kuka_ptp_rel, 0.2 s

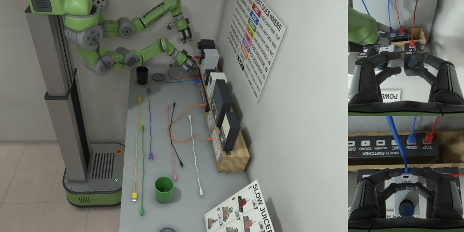R joints -47 19 43 28 -29 -66 -9, 646 189 154, 82 0 -57, 0 100 0, 14, tips 18 -13 130, 18 17 131, -18 4 131, -18 -5 131. L joints 16 -10 85 47 52 -118 -72, 606 298 277, 47 -8 -88, 17 99 0, 18, tips 18 17 131, 18 -17 131, -18 -17 130, -18 16 131. Torso joints 806. Base. Camera 318 -1247 1070, 12 73 -68, 99 -8 9

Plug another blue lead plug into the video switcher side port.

R: PTP_REL {A1 0.09, A2 0.16, A3 -0.11, A4 -0.10, A5 -0.01, A6 0.11, A7 -0.07}
R: GRIP(0.0)
L: PTP_REL {A1 0.00, A2 0.08, A3 -0.06, A4 -0.05, A5 -0.01, A6 0.03, A7 -0.02}
